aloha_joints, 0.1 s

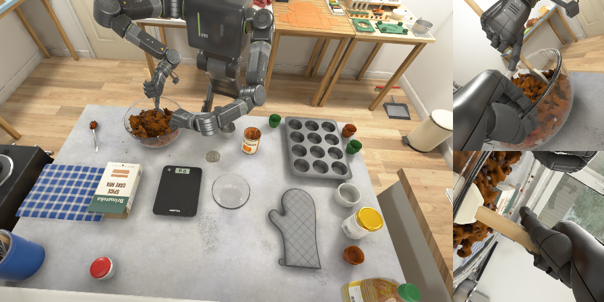R joints 104 29 -129 129 9 -97 42, 481 -168 189, 69 -68 -24, 69 72 -5, 0, tips 66 96 77, 22 43 56, 5 44 52, -12 42 46, -29 40 44. L joints 52 12 -31 62 93 -92 -75, 497 19 103, -11 -40 -91, 24 88 -42, 0, tips 15 -39 124, 19 -53 125, 2 -49 125, -12 -48 123, -28 -51 110. Torso joints 382. Base. Camera 1067 417 865, -55 -17 -82, -35 94 4
[0.909, 0.206, -0.539, 1.074, 1.625, -1.606, -1.302, 0.00, 0.015, -0.039, 0.124, 0.019, -0.053, 0.125, 0.002, -0.049, 0.125, -0.012, -0.048, 0.123, -0.028, -0.051, 0.110, 1.813, 0.498, -2.247, 2.255, 0.149, -1.686, 0.726, 0.00, 0.066, 0.096, 0.077, 0.022, 0.043, 0.056, 0.005, 0.044, 0.052, -0.012, 0.042, 0.046, -0.029, 0.040, 0.044, 0.382, 0.000, 0.000, 0.000]

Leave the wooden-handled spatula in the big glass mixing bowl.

[0.908, 0.204, -0.538, 1.075, 1.628, -1.603, -1.300, 0.00, 0.014, -0.073, 0.106, 0.020, -0.033, 0.115, 0.006, -0.037, 0.118, -0.012, -0.045, 0.121, -0.027, -0.049, 0.109, 1.762, 0.487, -2.225, 2.127, 0.036, -1.614, 0.717, 0.00, 0.064, 0.095, 0.079, 0.023, 0.045, 0.056, 0.006, 0.047, 0.053, -0.012, 0.043, 0.047, -0.029, 0.041, 0.043, 0.382, 0.000, 0.000, 0.000]
